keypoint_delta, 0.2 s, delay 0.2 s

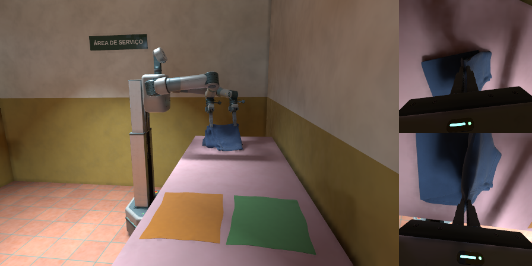R 92 391 2017, 4 95 -31, 10 -32 -94, 7. L 289 391 2039, 3 95 -32, 10 -32 -94, 7. Base. Camera 1371, 0 22 98, 100 2 0

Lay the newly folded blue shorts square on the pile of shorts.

R498521547503496482502492484 L498522546502494489503495479
